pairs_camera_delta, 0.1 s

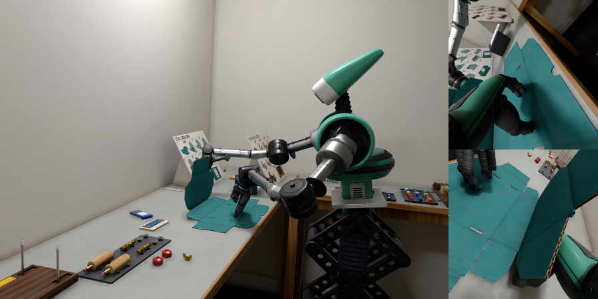R -81 221 1884, 9 98 15, -33 17 -93, 25, tips 16 19 106, 16 74 107, 6 44 75, -10 40 66, -21 39 60. L 56 249 1696, -36 90 23, -20 16 -97, 61, tips 13 -8 124, 22 -85 125, 6 -83 125, -10 -40 65, -21 -40 59. Base. Camera 1292, 5 -99 -14

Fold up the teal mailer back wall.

R: position x=+5 y=+12 z=-1 rotation rx=-1.6 ry=+2.8 rz=-2.5 grip=-1 thumb thumb_x=+0 thumb_y=+1 thumb_z=+0 index index_x=-1 index_y=+0 index_z=+0 middle middle_x=+0 middle_y=+0 middle_z=-1 ring ring_x=+0 ring_y=+0 ring_z=+0 little little_x=+0 little_y=+0 little_z=-1 | L: position x=-3 y=+17 z=+0 rotation rx=+0.0 ry=+0.6 rz=-0.7 grip=-3 thumb thumb_x=+2 thumb_y=-3 thumb_z=+1 index index_x=+1 index_y=+1 index_z=+0 middle middle_x=+0 middle_y=+0 middle_z=+0 ring ring_x=+0 ring_y=+0 ring_z=+0 little little_x=+0 little_y=+0 little_z=+0 | base forward=+0 left=+0 turn_left=+0.0
